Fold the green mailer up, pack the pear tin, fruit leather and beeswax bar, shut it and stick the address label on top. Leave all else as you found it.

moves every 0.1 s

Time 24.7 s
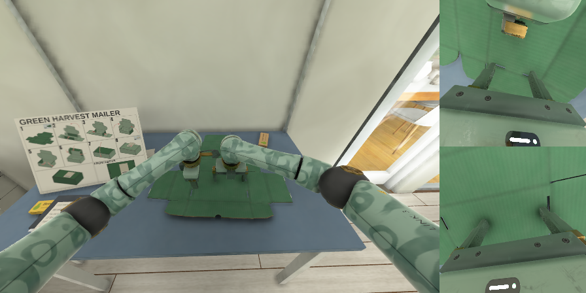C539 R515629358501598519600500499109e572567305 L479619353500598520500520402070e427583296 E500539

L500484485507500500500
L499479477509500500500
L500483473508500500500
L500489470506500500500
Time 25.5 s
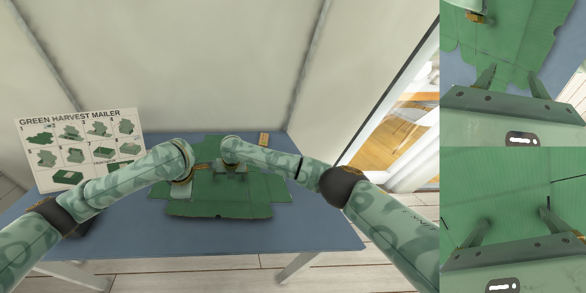C539 R515629358501598519600500499109e572567305 L478604329502596529500529404067e413579294 E500539

L480497462481502492460
L475504463479502489460e465503476
L476506466481502489463e468507473
L485505478487501493500e480505481
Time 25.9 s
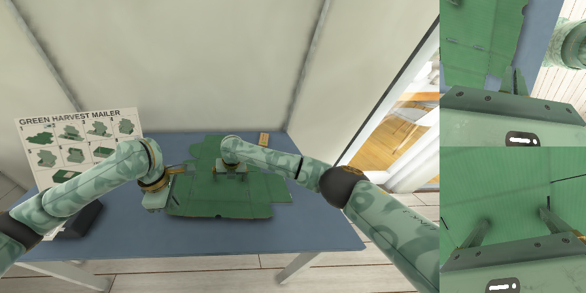C539 R515629358501598519600500499109e572567305 L469605314517599503500503400000e400578286 E500539

hold
hold
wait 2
L500500501
hold
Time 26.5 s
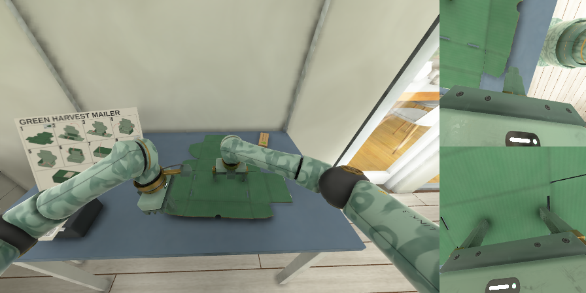C539 R515629358501598519600500499109e572567305 L469605313518598501500501400000e398578284 E500539

hold
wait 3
L500502502
hold
hold
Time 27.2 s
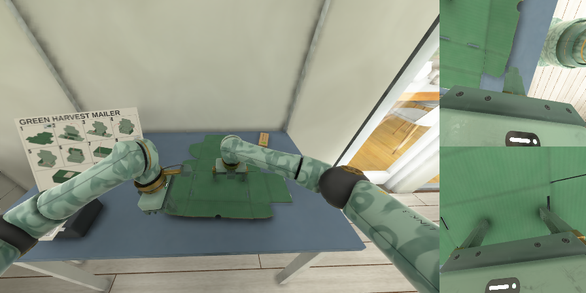C539 R515629358501598519600500499109e572567305 L469606313518598500500500400000e398579284 E500539

hold
L509507508508501505500
L518514515517501510538
L523518517521501511500
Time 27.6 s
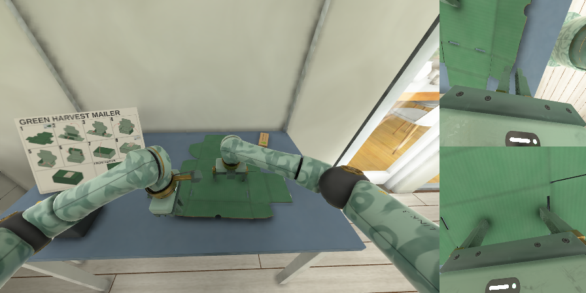C539 R515629358501598519600500499109e572567305 L472609316511599511498512401013e403580287 E500539

L520519515520500510540
L512522511516500506531e520526492
L505524509511500502500e510529481
L501522511507500500500
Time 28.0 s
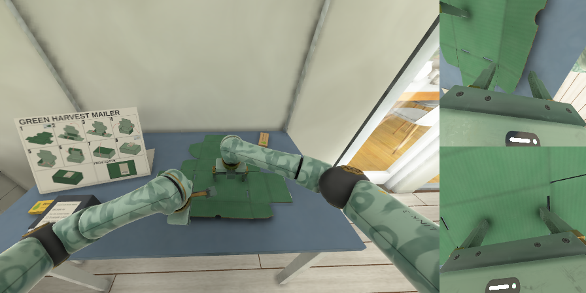C539 R515629358501598519600500499109e572567305 L478617320502594533496533406069e411590284 E500539

L501515516505500500500
L501501518504500500500
L501487518504500500500
L500480519
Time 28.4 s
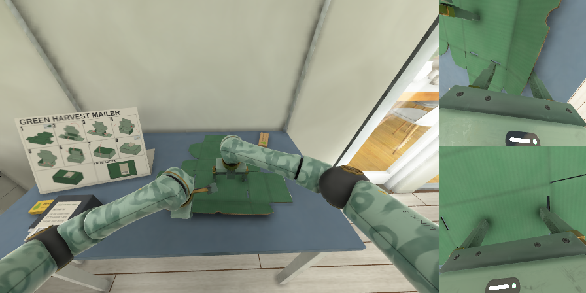C538 R515629358501598520600500499109e572567305 L478617327502592539495539408070e412592284 E500539

L501480522502500500500
L501482528
L501486534500500500500
L501494537496500500500e515493513
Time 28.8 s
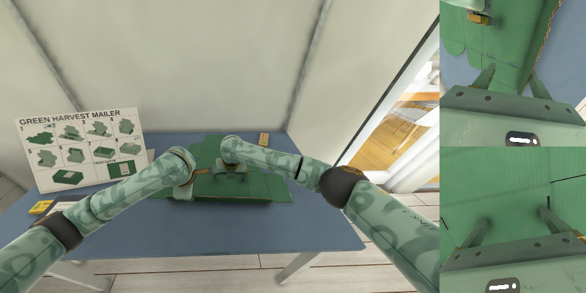C539 R515629358501598520600500499109e572567305 L479610339501592539495539408070e415586290 E500539

L501502537493500500500
L501510533491500500500
L501514528491500500500
L501516522492500500500
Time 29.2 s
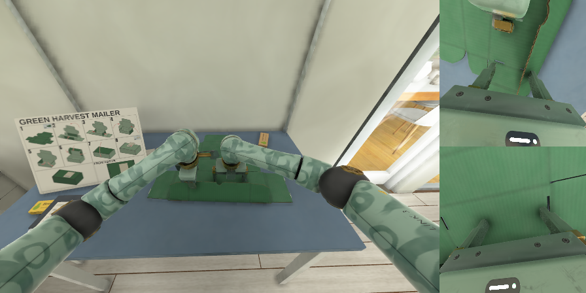C539 R515629358501598519600500499109e572567305 L479614351501597525495525403070e423584295 E500539

L501517518494500500500
L501517514496500500500
L501514510
L500502500504500500500
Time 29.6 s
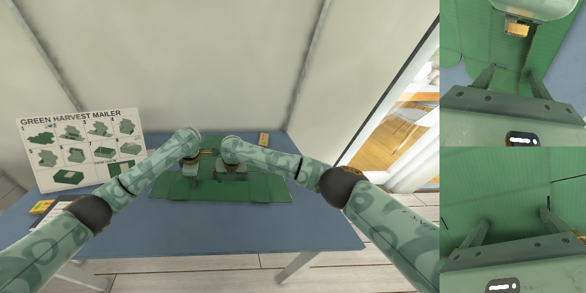C538 R515629359501598520600500499109e572568305 L479618355501598519495519402070e428583297 E500539

L499491490509499500500
L499484480511499499500
L499483473510500499500
L499488470507500499500e482505489
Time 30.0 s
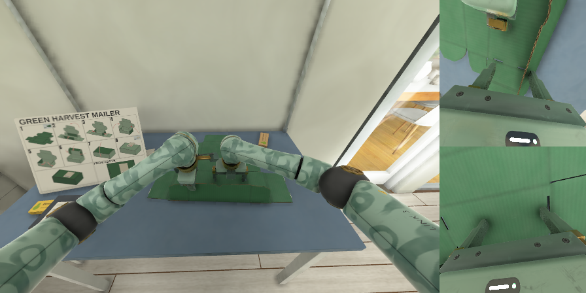C539 R515629358501598519600500499109e572567305 L479611345502595532495532405069e421584294 E500539

L499490468504500500500e485502492
L498484465498500500500
L495479463493501499500
L487485462486501496500
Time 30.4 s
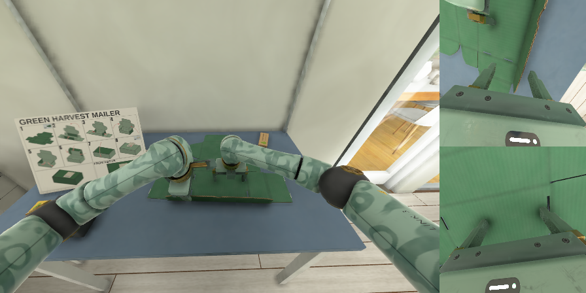C539 R515629358501598519600500499109e572567305 L477604331503596528495528404069e413581293 E500539

L479496462481502493460
L474504464479502490460e465500478
L475506467481502490460e468505474
L484504478487501493470
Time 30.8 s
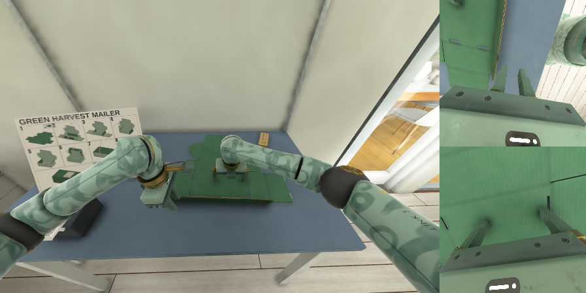C539 R515629358501598519600500499109e572567305 L468605318515599505495506400024e400579286 E500539

hold
hold
L500501500
hold
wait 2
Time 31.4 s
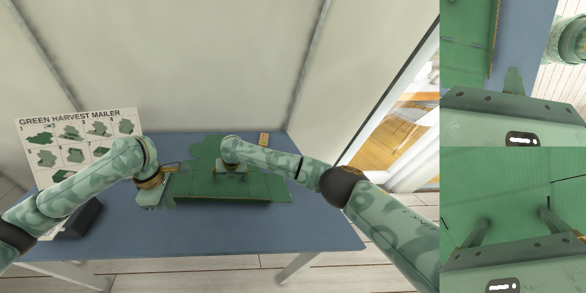C539 R515629358501598519600500499109e572567305 L467605315518598500495501400000e398579284 E500539

L500519499499495500500
L499536499498489500500
L495539505497485500500
L490531514497482500500e503518485
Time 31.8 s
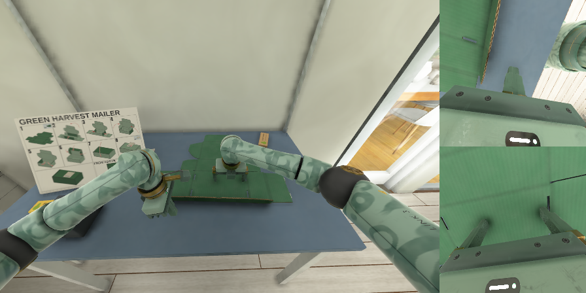C539 R515629358501598519600500499109e572567305 L466617316518598499508498400000e398585279 E500539

L485519525496479500500e503509494
L483509533496476501500e503500503
L488503537496473501500
L495501535495471500500
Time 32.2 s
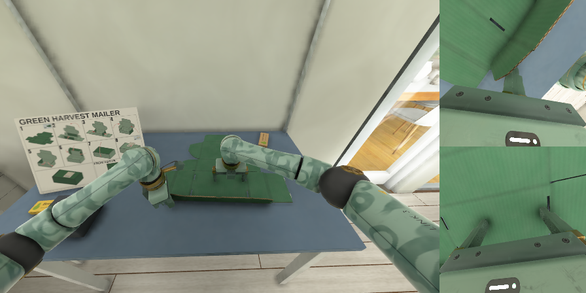C539 R515629358501598519600500499109e572567305 L460622328517598499541492409000e400586279 E500539

L503500533495470500500
L510500530495470500500
L518500527495470501500
L523500523495469500500e525497518
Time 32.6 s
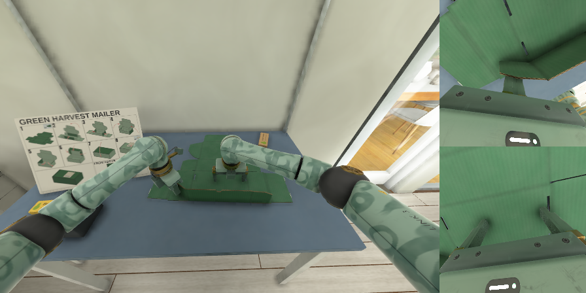C539 R515629358501598519600500499109e572567305 L463622339517598499572487432000e407583288 E500539

L528500516495469500500e525499515
L531500508495470500500e523499513
L535500499495471500500
L536500491496472500500
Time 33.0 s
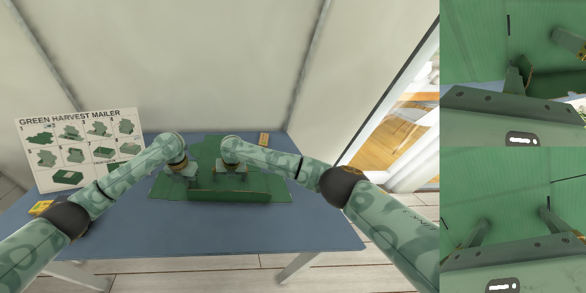C539 R515629358501598519600500499109e572567305 L476622343517599499596483477000e417582293 E500539

L532500481497481500500
L522500477498490500500
L503499496
L484498518
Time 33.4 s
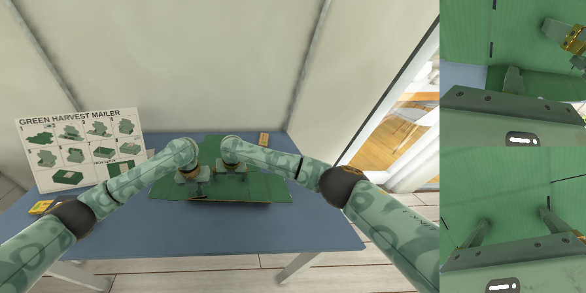C539 R515629358501598519600500499109e572567305 L485621337517599500599483496000e420582294 E500539

L469495524
L463493517e482495495
L461491511
L464492510500500502500
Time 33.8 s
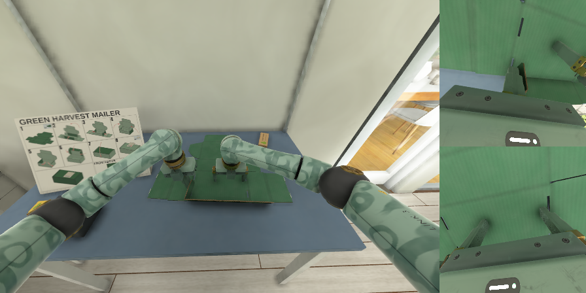C539 R515629358501598519600500499109e572567305 L471618344517598499598483495000e413580293 E500539

L474495526501500505500
L486499544501500507510
L495501554502500506500
L500503556505499505535
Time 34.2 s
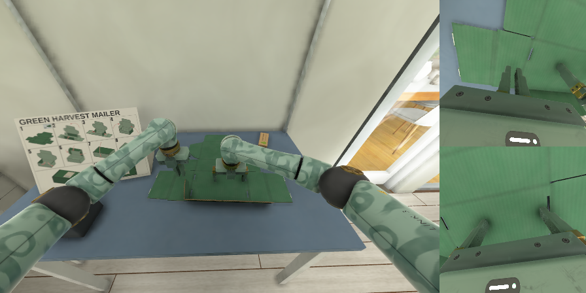C539 R515629358501598519600500499109e572567305 L463617360510599501599490495010e419574299 E500539

L503507555507499504500
L506511551508500504535
L505519535506500503500
L502524518
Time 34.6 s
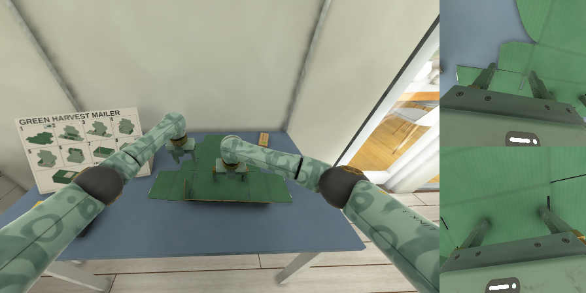C539 R515629358501598519600500499109e572567305 L465621379505600508600495495070e438567306 E500539

L500518507503500500500
hold
L500502502
hold
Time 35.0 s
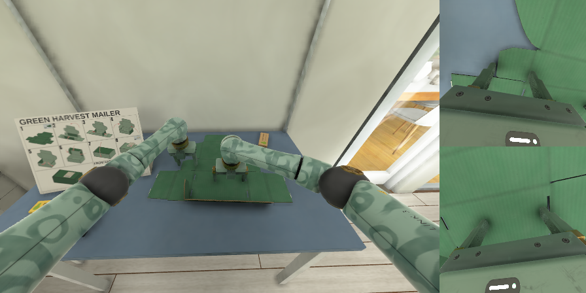C539 R515629358501598519600500499109e572567305 L465625380505599511600495495070e439567306 E500539

hold
hold
hold
L498505504500499500500
L496508506
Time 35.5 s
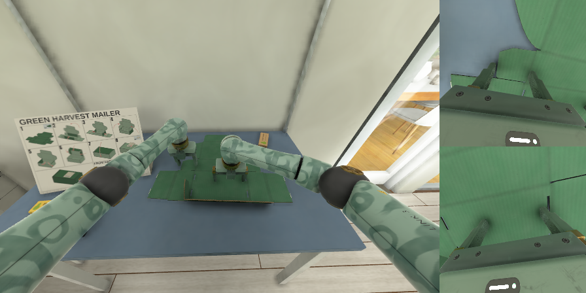C539 R515629358501598519600500499109e572567305 L464626381505599511600495496070e440567306 E500539

L497508505
L499506503
L500504502
hold
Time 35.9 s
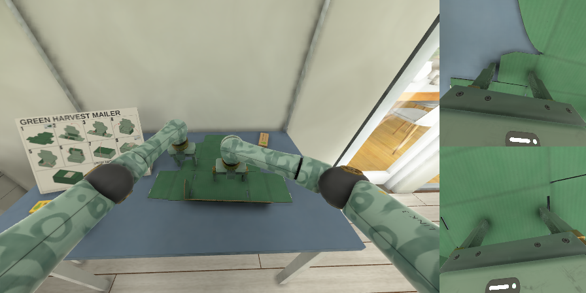C538 R515629358501598520600500499109e572567305 L464628382505599511600496496070e443566307 E500539

hold
L502502501500500499500
L505500500500500498500
L508499500
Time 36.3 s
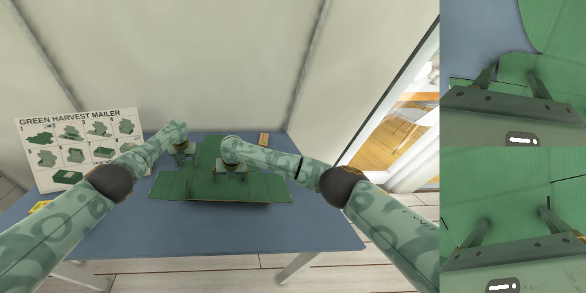C539 R515629358501598519600500499109e572567305 L464628382505599511600495497070e443566306 E500539

L508500501
L505500501
hold
L504501501
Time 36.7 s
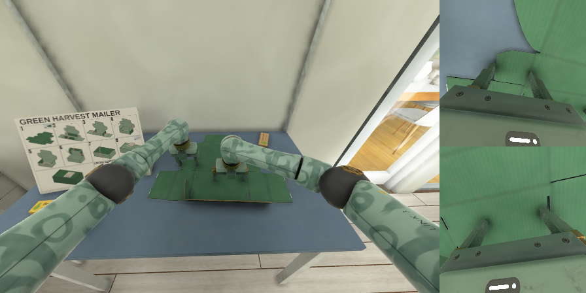C539 R515629358501598519600500499109e572567305 L466627381505599511600495496071e443566306 E500539

L504501501
hold
L504499501
L505494501500500497500
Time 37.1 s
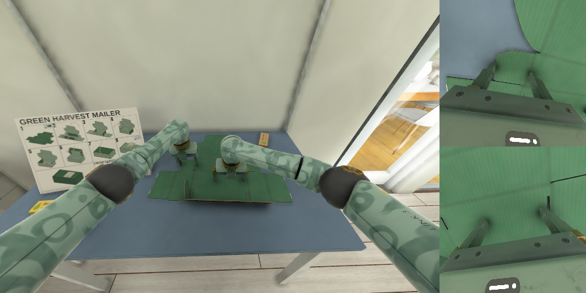C539 R515629358501598519600500499109e572567305 L466628381505599511600495496071e443566306 E500539

L506487501
L508484501500500497500
L509483501
L512484501
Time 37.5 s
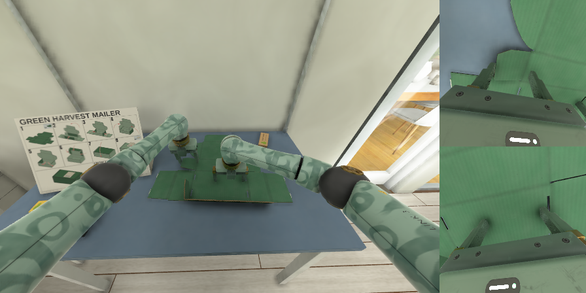C539 R515629358501598519600500499109e572567305 L467621381507599511600493497071e441565307 E500539

L513485501
L515487501500501498500
L516489501
L512494501
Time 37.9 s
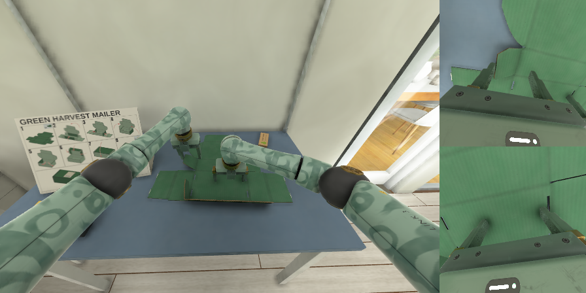C538 R515629358501598519600500499109e572567305 L471615381507599511600493497071e443563308 E500539

hold
hold
L510497501500501488500
L517492501501501479500
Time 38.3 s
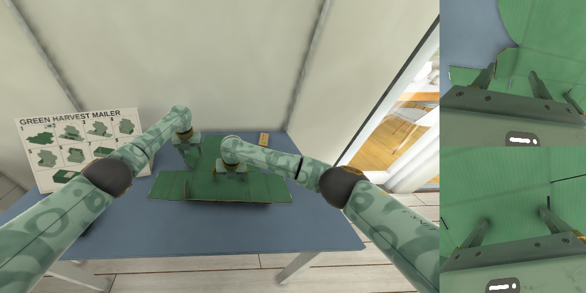C538 R515629358501598520600500499109e572567305 L472614381509599511600492496071e442563308 E500539

L517494501503500476500
L516501501504499479485
L521510501503499486500
L528520501501500494471
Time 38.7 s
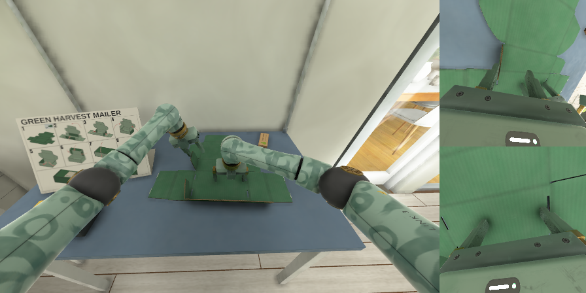C538 R516630359501598520600500499109e573568305 L479608382536592516593464496056e435568306 E500539

L532532501500500500500
L528537501500500504500
L523528500501500506497
L515523499501500507500
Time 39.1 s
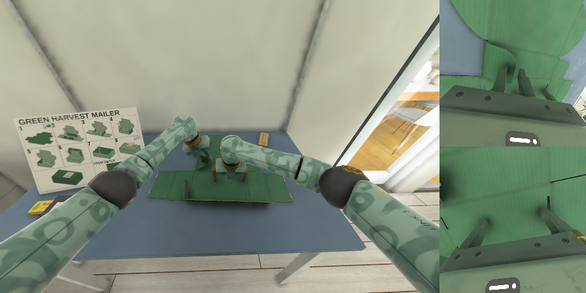C539 R515629358501598519600500499109e572567305 L490620381532593516595468496024e445570305 E500539

L502505501501500506500
L488484502501500505500
L477477502500500508500
L473483502500500512500
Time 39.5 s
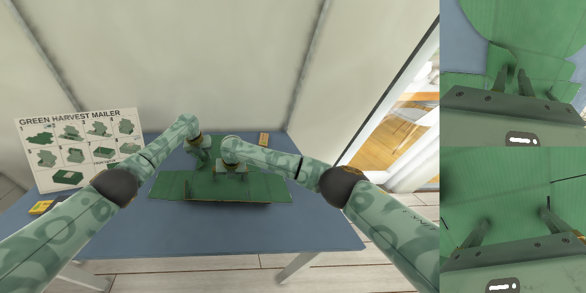C539 R515629358501598519600500499109e572567305 L486617381523596517597478495024e444568306 E500539

L475494505500500513500
L478505509500500513500
L483514511500500511500
L487516511500500509500
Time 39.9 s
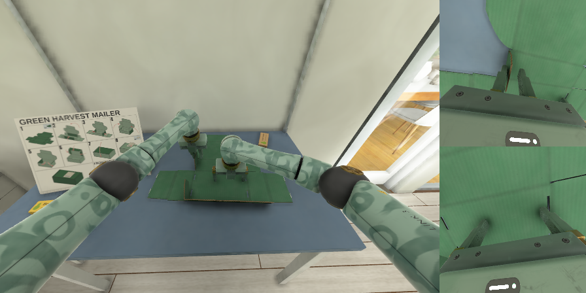C539 R515629358501598519600500499109e572567305 L477617384506598517600495495024e447564307 E500539

L492511508
L497505504500500502500
hold
hold
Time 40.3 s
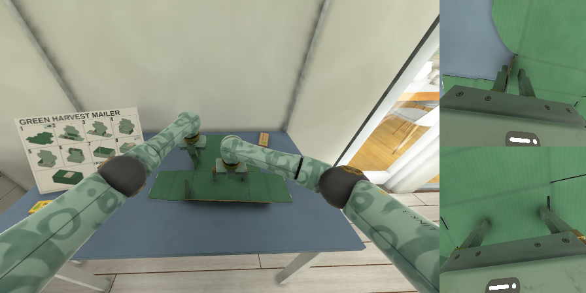C539 R515629358501598519600500499109e572567305 L475620385501598517600500495024e452561307 E500539

L499501501
L499502501500500500496
hold
L500501501
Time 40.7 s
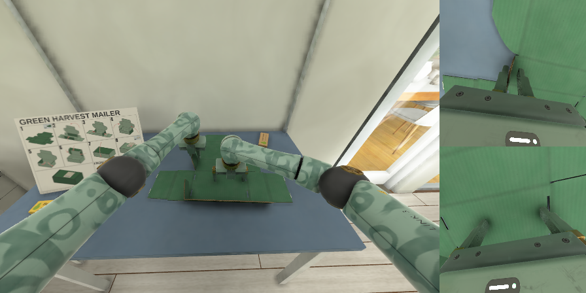C539 R515629358501598519600500499109e572567305 L474620385501598518600500495020e451561307 E500539

L500501501500500500496
hold
L500501501500500500496
hold
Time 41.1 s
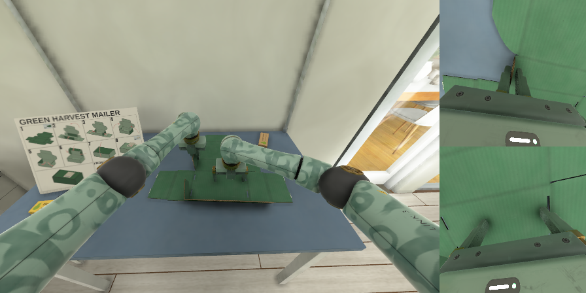C539 R515629358501598519600500499109e572567305 L474620385501598518600500495012e451561307 E500539

L500501501500500500497
hold
L500501501500500500497
hold
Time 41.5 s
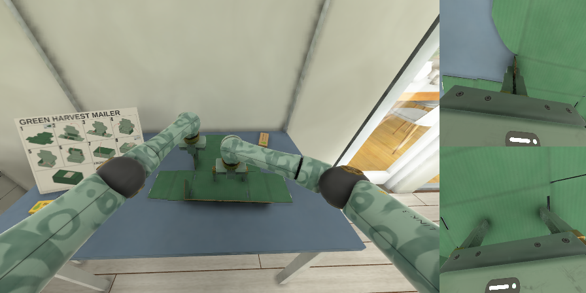C539 R515629358501598519600500499109e572567305 L475620385501598518600500495003e451562307 E500539

hold
hold
L499501501500500501497
hold
hold
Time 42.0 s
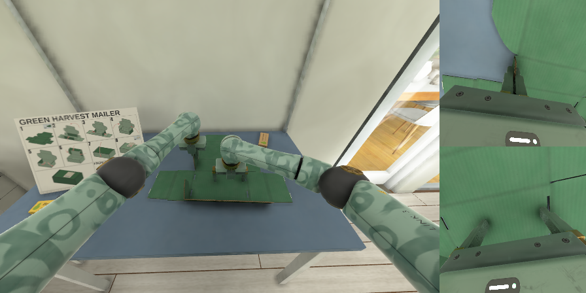C539 R515629358501598519600500499109e572567305 L475620385501598518600500496002e451562307 E500539

L499501501500501500505
hold
hold
hold
hold
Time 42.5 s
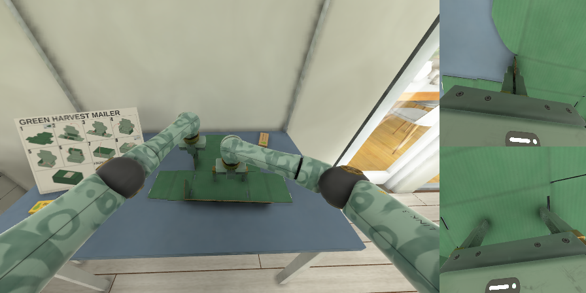C539 R515629358501598519600500499109e572567305 L475620385501598518600499495002e450562307 E500539

L499498500505500501500
L499496497511500500500
L498494495515500499500e453529488
L498494494516500499500e459523487
